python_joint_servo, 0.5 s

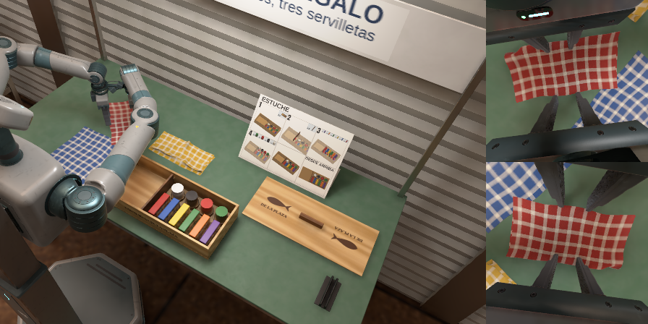R joints 82 -12 -88 43 81 -86 -80, 704 138 15, 0 0 -100, 71 71 0, 45. L joints 97 40 -110 101 92 -73 15, 612 228 33, 0 0 -100, -71 -71 0, 45. Torso joints 695. Base. Camera -308 -882 1390, 59 26 -77, 49 -87 8
right.servo_j([1.427, -0.207, -1.533, 0.746, 1.422, -1.509, -1.402])
right.gripper.move(0.045)
left.servo_j([1.689, 0.698, -1.924, 1.770, 1.603, -1.276, 0.270])
left.gripper.move(0.045)
torso.move(0.695)
base.move(0.000, 0.000, 0.000)

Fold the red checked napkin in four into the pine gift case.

right.servo_j([1.420, -0.210, -1.535, 0.739, 1.418, -1.504, -1.406])
left.servo_j([1.688, 0.694, -1.923, 1.765, 1.604, -1.276, 0.268])
